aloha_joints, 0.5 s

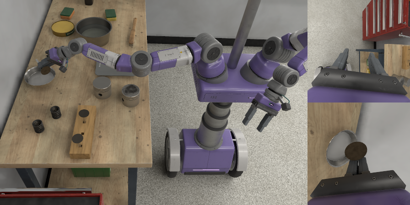R joints 69 80 -117 46 136 46 33, 34 -958 117, 0 -84 -55, 43 -49 76, 8. L joints 8 26 42 124 113 -24 76, 433 -44 182, 41 -41 -82, -18 -91 37, 60. Torso joints 268. Camera 1115 -528 1064, -67 8 -74, 4 100 7
[0.144, 0.461, 0.728, 2.156, 1.973, -0.425, 1.333, 0.64, 1.197, 1.391, -2.035, 0.810, 2.374, 0.809, 0.577, 0.09, 0.268]

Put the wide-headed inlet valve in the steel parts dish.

[0.144, 0.460, 0.728, 2.157, 1.973, -0.425, 1.333, 0.64, 1.307, 1.411, -2.019, 0.623, 2.374, 0.691, 0.512, 0.00, 0.268]
